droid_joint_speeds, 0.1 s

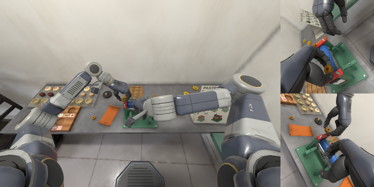R joints 25 90 -87 127 55 -82 73, 361 -1 1091, 3 -2 -100, 86 50 1, 38, tips 15 20 124, 24 72 125, 6 73 125, -10 40 66, -21 39 60. L joints 42 69 -68 89 95 -85 -47, 467 104 1077, 0 0 -100, 0 100 0, 19, tips 15 -29 124, 23 -62 125, 5 -63 126, -10 -43 56, -22 -42 51. Torso joints 669. Base. Head 0 48. Camera 114 0 1528, 67 0 -75, 0 -100 0

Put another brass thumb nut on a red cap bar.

[0.00, 0.00, 0.00, 0.00, 0.00, 0.00, 0.00, 0.61, 0.000, 0.000, 0.000, 0.000, 0.000, 0.000, 0.000, 0.000, 0.000, 0.000, 0.000, 0.000, 0.000, 0.000, 0.000, 0.08, -0.18, -0.09, 0.08, -0.22, 0.16, -0.15, 0.97, 0.000, 0.000, 0.000, 0.000, 0.000, 0.000, 0.000, 0.000, 0.000, 0.000, 0.000, 0.000, 0.000, 0.000, 0.000, 0.000, 0.000, 0.000, 0.00, 0.00, 0.00]
